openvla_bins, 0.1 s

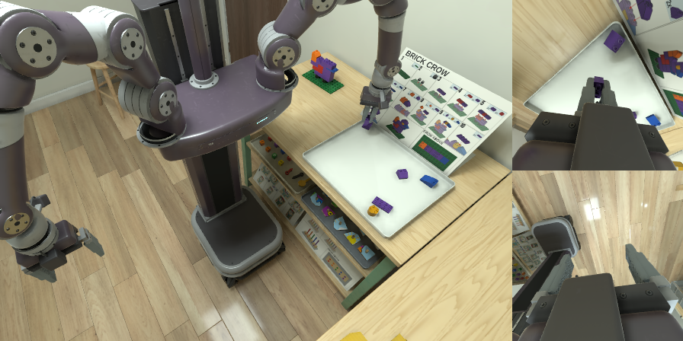R -407 206 642, 2 60 80, -83 45 -32, 94. L 426 -202 1091, 2 61 79, 97 20 -17, 15. Base. Camera 866, -2 -60 -80

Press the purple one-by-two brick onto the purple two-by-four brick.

128 128 128 128 128 128 255 123 111 136 128 133 135 0 128 128 128
